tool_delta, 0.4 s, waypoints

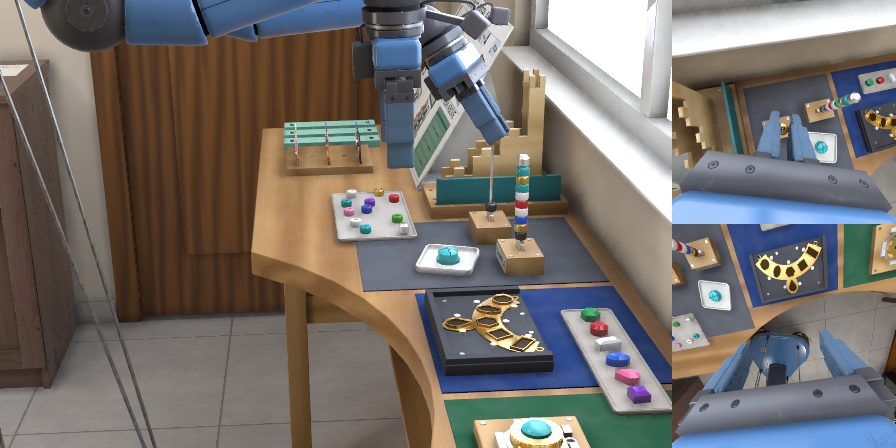R 60 325 1136, 2 100 0, 2 0 -100, 94. L 213 393 1426, 52 83 -19, -34 0 -94, 15. Base. Camera 553, -1 35 94, 100 3 0

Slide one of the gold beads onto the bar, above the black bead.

R501500500 L467500548500500500485 B500500500
